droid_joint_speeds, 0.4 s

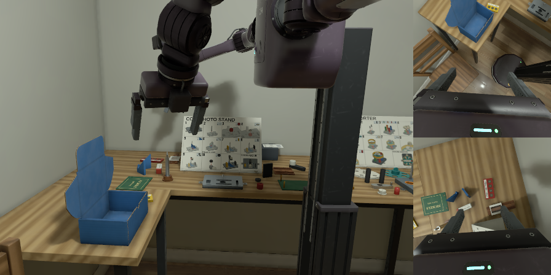R joints 104 86 -123 67 -47 9 89, 474 -677 1109, 42 -10 -90, -23 -97 0, 78. L joints 93 102 -93 129 -65 17 55, 362 305 1190, 21 -46 -86, -90 -43 0, 110. Torso joints 944. Base. Camera 285 881 1304, -1 -98 -22, -100 0 1

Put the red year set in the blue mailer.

[0.00, 0.00, 0.00, 0.00, 0.00, 0.00, 0.00, 0.29, 0.00, 0.00, 0.00, 0.00, 0.00, 0.00, 0.00, 0.00, 0.000, 0.121, -0.145, 0.078]
